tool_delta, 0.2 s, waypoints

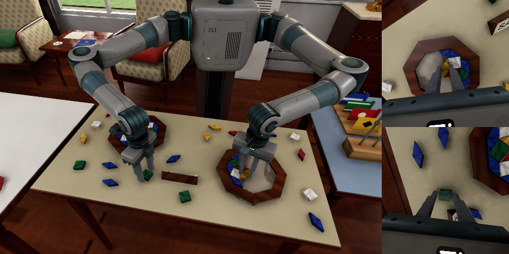R -163 671 467, 0 100 0, 44 0 90, 51. L 206 653 459, 0 100 0, -87 0 50, 23. Base. Camera 695, 0 68 73, 100 -1 0

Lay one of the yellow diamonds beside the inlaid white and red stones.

R500500500500500500466 L500501500500500500515 B500500500
